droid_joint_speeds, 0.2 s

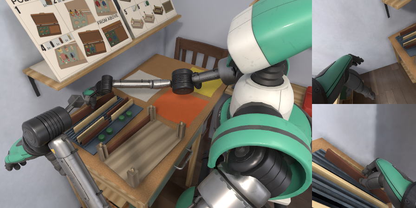R joints 61 5 -38 44 3 -57 44, 732 -149 865, 13 -5 -99, 96 -25 14, 2, tips 16 40 124, 21 58 127, 4 57 126, -13 62 121, -28 63 109. L joints 48 41 -6 108 43 -106 17, 522 322 1111, 0 0 -100, -100 0 0, 96, tips 15 12 123, 21 -106 124, 4 -106 125, -13 -107 122, -28 -104 102. Torso joints 284. Base. Camera 146 525 1585, 25 -72 -65, -94 -33 0

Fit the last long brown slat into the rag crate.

[0.02, 0.04, 0.03, 0.15, 0.04, -0.15, -0.06, 1.00, 0.000, 0.000, 0.000, 0.000, 0.000, 0.000, 0.000, 0.000, 0.000, 0.000, 0.000, 0.000, 0.000, 0.000, 0.000, 0.00, 0.00, 0.00, 0.00, 0.00, 0.00, 0.00, 0.00, 0.000, 0.000, 0.000, 0.000, 0.000, 0.000, 0.000, 0.000, 0.000, 0.000, 0.000, 0.000, 0.000, 0.000, 0.000, 0.000, 0.000, 0.000, 0.00]
